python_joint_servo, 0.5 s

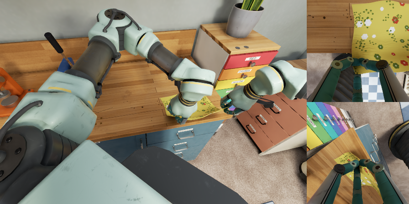R joints 93 21 -101 91 -116 75 67, 566 -13 914, 23 22 -95, -94 29 -16, 0, tips 0 -5 148, 8 7 149, -7 2 148. L joints 100 29 -107 127 -132 106 49, 405 147 915, 17 18 -97, 95 -27 12, 0, tips 0 9 143, 5 0 142, -5 -5 143. Torso joints 341. Camera 79 55 1374, 55 35 -76, 55 -83 1
right.servo_j([1.629, 0.369, -1.761, 1.588, -2.030, 1.302, 1.165])
right.gripper.move(0.000)
right.move_thumb(0.000, -0.005, 0.148)
right.move_index(0.008, 0.007, 0.149)
right.move_middle(-0.007, 0.002, 0.148)
left.servo_j([1.737, 0.499, -1.859, 2.210, -2.306, 1.846, 0.863])
left.gripper.move(0.000)
left.move_thumb(0.000, 0.009, 0.143)
left.move_index(0.005, 0.000, 0.142)
left.move_middle(-0.005, -0.005, 0.143)
torso.move(0.341)

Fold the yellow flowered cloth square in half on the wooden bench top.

right.servo_j([1.703, 0.275, -1.795, 1.434, -1.900, 1.464, 0.993])
right.gripper.move(0.038)
right.move_thumb(0.000, 0.023, 0.128)
right.move_index(-0.025, -0.015, 0.119)
right.move_middle(0.025, -0.015, 0.119)
left.servo_j([1.729, 0.597, -1.759, 2.136, -2.117, 1.782, 0.708])
left.gripper.move(0.014)
left.move_thumb(0.000, -0.008, 0.133)
left.move_index(-0.015, 0.009, 0.126)
left.move_middle(0.016, 0.009, 0.125)
